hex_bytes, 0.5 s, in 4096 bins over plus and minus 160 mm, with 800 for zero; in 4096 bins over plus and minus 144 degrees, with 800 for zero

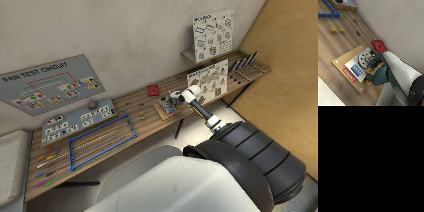R 110 659 483, 0 100 -1, -73 1 68, 14, tips 15 34 124, 23 63 125, 6 62 124, -10 41 65, -21 39 58. Base. Head -29 55. Camera 1553, 0 82 57, 100 0 0

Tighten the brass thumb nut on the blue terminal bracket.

8188037FE7FE7FFB00FFF8259447687ED7487C67F375B7BD80B8057AD8018137BB800800800800800
